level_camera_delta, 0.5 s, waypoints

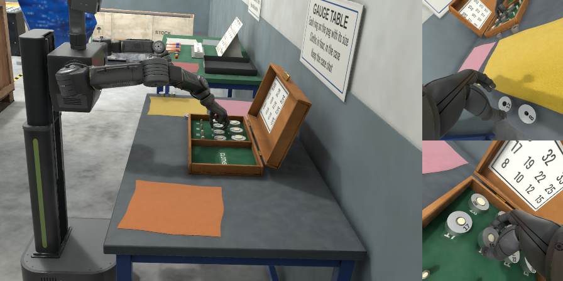R 76 675 1768, -1 100 0, 99 1 -13, 35, tips 12 16 104, 21 64 105, 5 63 105, -8 35 47, -18 35 42. L -164 638 2242, 0 100 0, -85 0 53, 50, tips 13 -8 105, 20 -71 105, 5 -70 105, -8 -34 56, -18 -33 50. Base. Camera 703, 3 39 92, 100 -7 0

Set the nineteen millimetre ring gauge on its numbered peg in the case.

R500504500500500500506t500497500i500504500m500503500r500500500l501499501 L500500500500500500501t500501500i500500500m500499500r500500500l500500499 B500500500
